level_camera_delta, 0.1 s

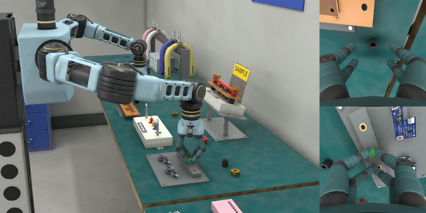R 96 597 1296, 0 100 0, -99 0 10, 5, tips 19 -12 130, 19 10 131, -19 5 130, -19 -5 130. L -95 592 1989, 0 100 0, -32 0 95, 60, tips 19 38 131, 19 -38 131, -19 -38 131, -19 38 131. Base. Camera 1436, 0 31 95, 100 0 0

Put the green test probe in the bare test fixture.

R501498499500500500495t500522489i500464475m500469477r500531477 L500500500500500500499i500500500m500500500r500501500 B500500500
